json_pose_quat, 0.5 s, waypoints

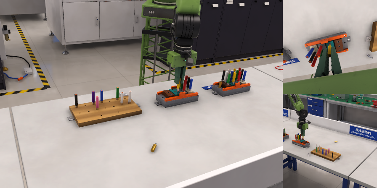R 866 176 89, 0 0 -100, 63 -78 0, 9. Base. Camera 1939 210 583, -87 -15 -46, -20 98 6
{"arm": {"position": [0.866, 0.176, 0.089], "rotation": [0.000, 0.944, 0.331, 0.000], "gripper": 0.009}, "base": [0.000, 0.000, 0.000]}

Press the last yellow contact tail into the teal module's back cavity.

{"arm": {"position": [0.866, 0.176, 0.078], "gripper": 0.000}}
